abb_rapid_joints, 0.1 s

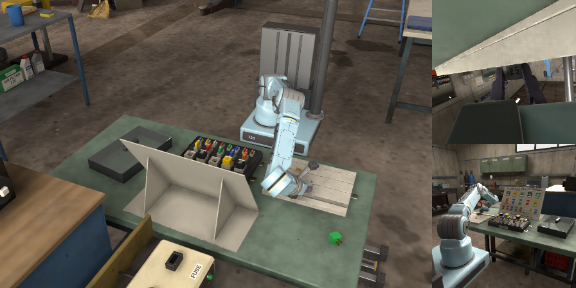R joints -26 67 -20 53 -1 140 -18, 574 296 33, -72 41 -56, -50 -87 1, 27. Torso joints 488. Base. Camera 1688 454 941, -76 -34 -56, -41 91 -1
MoveAbsJ [-26.1,67.4,-19.6,53.1,-0.6,139.5,-17.6], vmax, fine, tool0;
g_MoveTo 26.7;
Set_torso [488.2];
Set_base [0.0,0.0,0.0];

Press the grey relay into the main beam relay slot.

MoveAbsJ [-26.0,66.9,-19.4,53.2,-1.1,139.9,-17.5], vmax, fine, tool0;
g_MoveTo 0.0;
Set_base [0.0,-0.1,0.0];
